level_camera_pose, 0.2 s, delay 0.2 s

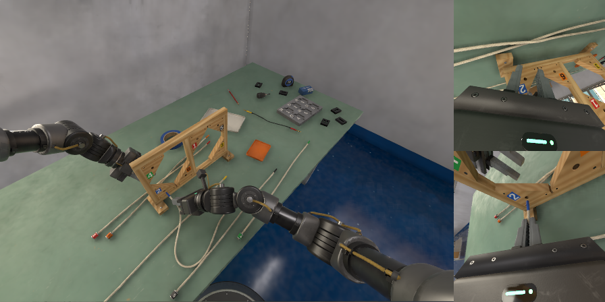R -176 645 311, -79 56 26, 57 50 65, 4. L -297 637 407, 62 79 -3, 63 -47 62, 30. Base. Head 0 50. Camera 724, 0 77 64, 100 0 0
R456661328421556526557550565004 L426659352562579497563453562030 B500500500 E500500

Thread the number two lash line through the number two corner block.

R453661330421556525556550566000 E499500
